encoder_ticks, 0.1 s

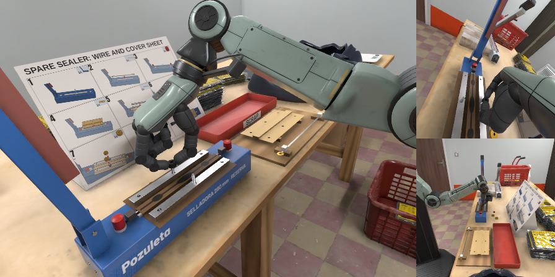R joints -75 28 86 32 -93 -46, 116 604 83, -6 -4 -100, -64 77 0, 2, tips 22 40 128, 24 69 131, 8 53 76, -13 50 69. Torso joints 632. Base. Camera -239 406 352, 83 28 -48, 27 -96 -9
1195,2367,3027,2410,990,1525,2,22,40,128,24,69,131,8,53,76,-13,50,69,632,0,0,2048

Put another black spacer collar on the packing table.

1195,2373,3037,2411,975,1534,0,23,43,127,26,66,129,8,54,76,-14,52,68,632,0,0,2048
